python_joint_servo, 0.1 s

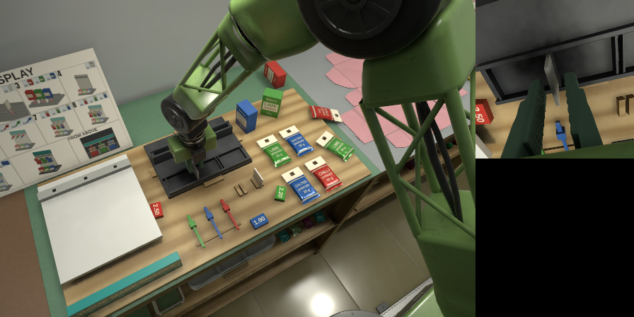R joints -17 37 111 0 32 22, 763 213 68, 0 0 -100, -10 -100 0, 22. Torso joints 554. Base. Camera 324 420 806, 45 -36 -82, -57 -82 5
arm.servo_j([-0.294, 0.647, 1.940, 0.001, 0.554, 0.391])
arm.gripper.move(0.022)
torso.move(0.554)
base.move(0.000, 0.000, 0.000)

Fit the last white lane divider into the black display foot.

arm.servo_j([-0.277, 0.606, 1.978, 0.001, 0.558, 0.373])
